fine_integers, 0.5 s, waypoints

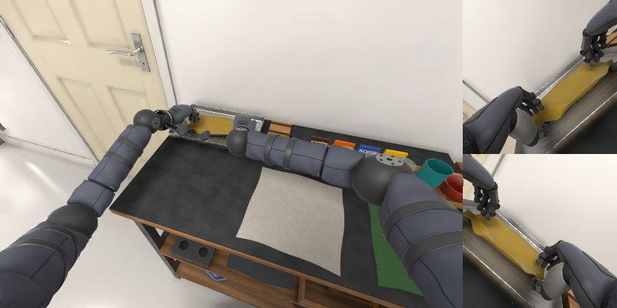R 705 49 26, 42 0 -91, 91 -1 42, 29, tips 15 27 123, 21 71 125, 4 71 125, -12 69 122, -28 72 109. L 741 234 27, 40 -15 -90, -85 32 -43, 29, tips 15 -26 124, 21 -71 125, 4 -71 125, -13 -71 122, -27 -73 109. Base. Head 7 46. Camera 130 10 522, 69 8 -72, 12 -99 0
70543,4932,2635,19904,19662,4389,2903,1541,2696,12341,2076,7106,12508,363,7092,12493,-1244,6947,12181,-2760,7196,10930,74093,23421,2678,-16179,23404,-5264,2947,1503,-2647,12354,2099,-7077,12517,408,-7111,12541,-1252,-7079,12197,-2739,-7250,10933,0,0,0,1210,7993

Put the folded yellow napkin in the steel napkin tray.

70287,4924,2617,19912,19676,4361,3859,1517,1710,12449,2074,7094,12500,355,7161,12491,-1243,7160,12183,-2710,7345,10930,73942,23478,2598,-16193,23426,-5232,3853,1492,-1746,12466,2096,-7203,12529,401,-7188,12556,-1250,-7179,12193,-2722,-7337,10920,-7,0,2,1208,7993
